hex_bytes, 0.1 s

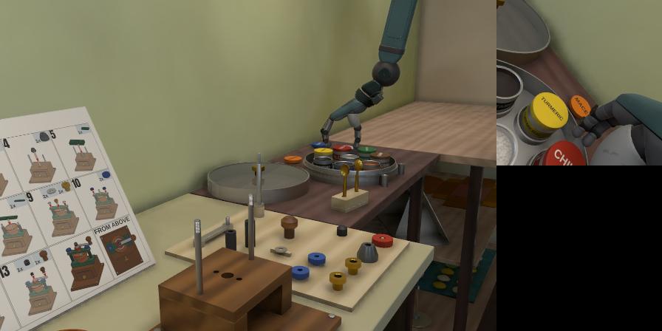R 272 322 1447, 0 100 0, -93 0 36, 64, tips 15 7 124, 24 86 125, 6 86 125. Base. Camera 1250, 0 26 97, 100 1 0

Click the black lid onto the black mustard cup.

78583C7D87FF8008315C1800800800800800800800800800800800800
